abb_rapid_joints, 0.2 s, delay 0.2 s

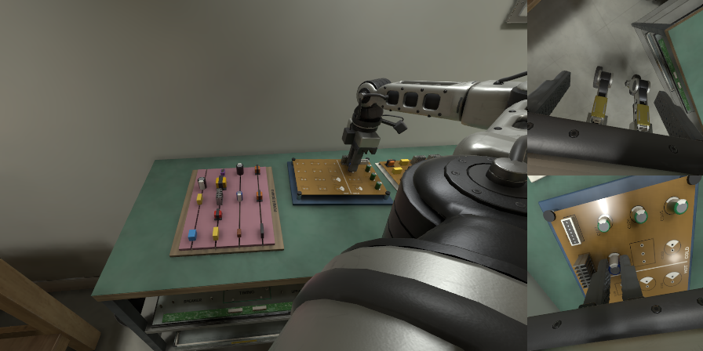R joints 84 105 -98 83 -86 76 -63, 239 -641 873, 0 0 -100, -64 77 0, 14. L joints 105 37 -91 111 -76 93 -106, 388 113 1022, 0 0 -100, 0 -100 0, 110. Torso joints 392. Base. Head -50 40. Camera 95 -65 1276, 49 -59 -64, -77 -64 0
T_ROB_R: MoveAbsJ [83.9,105.5,-98.2,83.0,-86.4,76.4,-63.1], vmax, fine, tool0;
T_ROB_R: g_MoveTo 14.3;
T_ROB_L: MoveAbsJ [105.1,36.8,-91.2,110.9,-75.9,93.0,-105.5], vmax, fine, tool0;
T_ROB_L: g_MoveTo 110.0;
Set_torso [392.1];
Set_base [0.0,0.0,0.0];
Set_head [-50.1,39.6];

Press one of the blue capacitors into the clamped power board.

T_ROB_R: MoveAbsJ [82.6,103.7,-101.4,80.9,-84.8,72.3,-63.9], vmax, fine, tool0;
T_ROB_R: g_MoveTo 0.0;
T_ROB_L: MoveAbsJ [105.1,36.1,-91.2,110.3,-75.8,93.2,-105.5], vmax, fine, tool0;
Set_base [-0.2,0.0,0.0];
